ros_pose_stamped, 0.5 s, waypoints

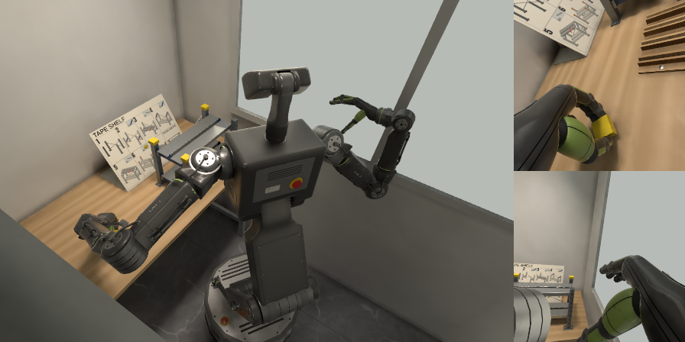R 118 -317 1247, 41 65 -65, 81 7 58, 96, tips 15 -12 123, 21 106 124, 4 106 125, -13 107 122, -28 104 102. L 196 556 816, 0 1 -100, -97 25 1, 25, tips 15 -29 124, 23 -68 125, 7 -68 125, -10 -40 60, -21 -40 54. Base. Camera -631 392 1863, 64 -34 -69, -39 -92 8
right_pose: {position: {x: 0.1180, y: -0.3173, z: 1.2465}, orientation: {x: -0.539, y: -0.729, z: -0.420, w: 0.033}}
right_gripper: {position: 0.0960}
right_thumb: {thumb_x: 0.0149, thumb_y: -0.0121, thumb_z: 0.1230}
right_index: {index_x: 0.0211, index_y: 0.1057, index_z: 0.1242}
right_middle: {middle_x: 0.0040, middle_y: 0.1063, middle_z: 0.1253}
right_ring: {ring_x: -0.0125, ring_y: 0.1067, ring_z: 0.1216}
right_little: {little_x: -0.0282, little_y: 0.1044, little_z: 0.1022}
left_pose: {position: {x: 0.1959, y: 0.5561, z: 0.8158}, orientation: {x: 0.614, y: -0.790, z: -0.004, w: 0.000}}
left_gripper: {position: 0.0246}
left_thumb: {thumb_x: 0.0152, thumb_y: -0.0285, thumb_z: 0.1238}
left_index: {index_x: 0.0231, index_y: -0.0679, index_z: 0.1249}
left_middle: {middle_x: 0.0070, middle_y: -0.0683, middle_z: 0.1245}
left_ring: {ring_x: -0.0100, ring_y: -0.0401, ring_z: 0.0602}
left_little: {little_x: -0.0211, little_y: -0.0401, little_z: 0.0544}
base: {forward: 0.0000, left: 0.0000, turn_left: 0.000}

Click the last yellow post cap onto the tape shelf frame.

right_pose: {position: {x: 0.1177, y: -0.3175, z: 1.2461}, orientation: {x: -0.540, y: -0.730, z: -0.418, w: 0.035}}
right_thumb: {thumb_x: 0.0149, thumb_y: -0.0120, thumb_z: 0.1231}
right_index: {index_x: 0.0211, index_y: 0.1056, index_z: 0.1243}
left_pose: {position: {x: 0.1959, y: 0.5561, z: 0.8278}, orientation: {x: 0.614, y: -0.790, z: -0.001, w: -0.001}}
left_gripper: {position: 0.0106}
left_thumb: {thumb_x: 0.0178, thumb_y: -0.0564, thumb_z: 0.1129}
left_index: {index_x: 0.0222, index_y: -0.0515, index_z: 0.1201}
left_middle: {middle_x: 0.0055, middle_y: -0.0534, middle_z: 0.1196}
left_ring: {ring_x: -0.0099, ring_y: -0.0415, ring_z: 0.0564}
left_little: {little_x: -0.0213, little_y: -0.0411, little_z: 0.0516}
base: {forward: -0.0002, left: -0.0001, turn_left: 0.000}
